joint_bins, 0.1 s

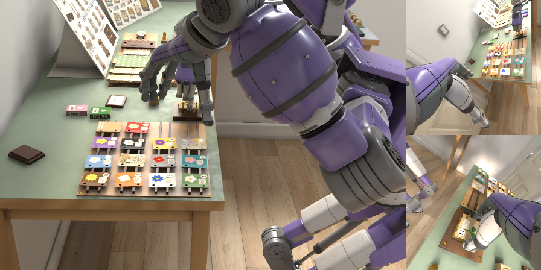R joints 87 83 -59 114 117 -67 -64, 401 -270 30, 0 2 -100, 6 100 2, 35, tips 15 11 125, 15 79 125, 6 44 69, -10 41 61. L joints 139 77 -58 97 116 -100 -15, 421 340 323, 0 -1 -100, -67 75 0, 96, tips 15 12 123, 21 -106 124, 4 -106 125, -13 -107 122. Torso joints 308. Base. Camera 417 1060 676, -4 -87 -49, -100 2 4

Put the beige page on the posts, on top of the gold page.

127 128 128 128 128 129 127 54 128 128 128 128 128 128 128 128 128 128 128 128 128 128 128 128 128 128 128 255 128 128 128 128 128 128 128 128 128 128 128 128 128 128 128 128
